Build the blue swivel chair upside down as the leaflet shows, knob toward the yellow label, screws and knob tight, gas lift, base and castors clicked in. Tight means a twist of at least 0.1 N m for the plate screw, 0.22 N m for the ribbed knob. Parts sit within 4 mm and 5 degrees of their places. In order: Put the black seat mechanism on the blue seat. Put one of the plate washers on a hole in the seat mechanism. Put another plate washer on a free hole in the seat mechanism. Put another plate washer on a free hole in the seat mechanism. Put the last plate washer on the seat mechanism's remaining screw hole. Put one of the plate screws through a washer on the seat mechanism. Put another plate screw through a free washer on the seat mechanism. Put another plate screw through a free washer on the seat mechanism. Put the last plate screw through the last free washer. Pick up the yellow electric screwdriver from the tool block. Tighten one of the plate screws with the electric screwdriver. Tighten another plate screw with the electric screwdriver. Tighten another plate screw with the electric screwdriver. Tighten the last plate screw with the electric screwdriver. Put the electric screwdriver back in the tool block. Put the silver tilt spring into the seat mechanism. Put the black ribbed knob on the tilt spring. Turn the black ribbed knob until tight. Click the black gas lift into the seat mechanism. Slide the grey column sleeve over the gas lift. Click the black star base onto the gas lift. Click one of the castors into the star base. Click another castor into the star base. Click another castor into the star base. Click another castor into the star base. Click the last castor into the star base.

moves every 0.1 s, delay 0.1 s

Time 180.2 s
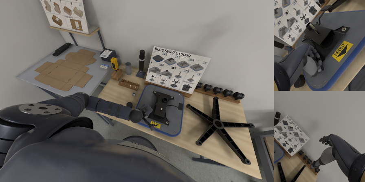C557 R632549304501594535501465594094t515492624i521601625m504601625r487602622l473599605e636550195 L520670304500600500433500425003t518467607i519441608m506456565r490458558l478459553e425611304 E521557

Lt501503501i500497500
Lt500503500i499495500
Li500497500
hold
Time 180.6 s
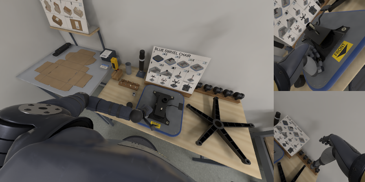C557 R632549304501594535501465594094t515492624i521601625m504601625r487602622l473599605e636550195 L520670304499600500433500425007t518470607i518439608m506456565r490458558l478459553e425611304 E521557

Li500499500m500501504r500500502l500502502
hold
Ll500500502
Lr500500502l500500501
